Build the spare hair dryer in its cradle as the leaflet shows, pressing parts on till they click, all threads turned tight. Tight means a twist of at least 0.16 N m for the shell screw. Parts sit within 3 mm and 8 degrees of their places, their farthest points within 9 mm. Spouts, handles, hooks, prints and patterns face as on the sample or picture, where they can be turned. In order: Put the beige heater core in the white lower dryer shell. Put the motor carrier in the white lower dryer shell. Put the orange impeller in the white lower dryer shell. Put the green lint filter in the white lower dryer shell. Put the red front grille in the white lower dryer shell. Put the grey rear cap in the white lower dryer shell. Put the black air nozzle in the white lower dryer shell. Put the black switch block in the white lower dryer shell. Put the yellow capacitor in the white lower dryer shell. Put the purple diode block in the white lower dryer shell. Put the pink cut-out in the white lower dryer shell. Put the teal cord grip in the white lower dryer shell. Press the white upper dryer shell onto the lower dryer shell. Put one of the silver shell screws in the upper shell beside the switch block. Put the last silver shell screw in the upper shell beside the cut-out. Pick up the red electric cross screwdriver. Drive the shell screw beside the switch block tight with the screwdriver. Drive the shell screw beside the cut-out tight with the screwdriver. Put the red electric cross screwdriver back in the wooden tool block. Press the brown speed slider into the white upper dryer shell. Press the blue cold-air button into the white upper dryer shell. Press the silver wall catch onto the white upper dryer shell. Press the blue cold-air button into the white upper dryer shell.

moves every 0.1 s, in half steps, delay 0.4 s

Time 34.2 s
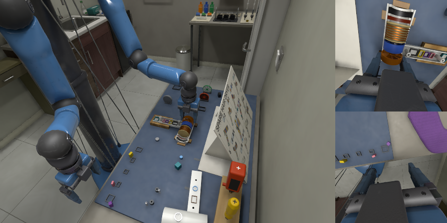C542 R421649324500600500465500406094e389615393 L514667415500600500407500536054e454608468

L498506500
L498510500
L498514500
L500516500
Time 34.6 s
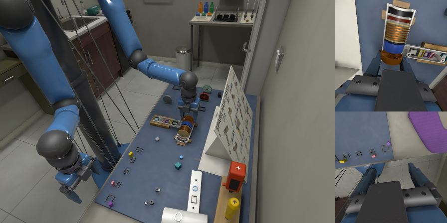C542 R421649324500600500465500406094e389615393 L514667415500600500407500536054e454608468

L500514500
L500508500
hold
hold
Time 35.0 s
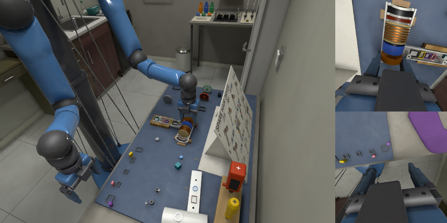C542 R421649324500600500465500406094e389615393 L514670415500600500407500536054e454608468

L500500500500500500510
L500500500500500500508
hold
hold
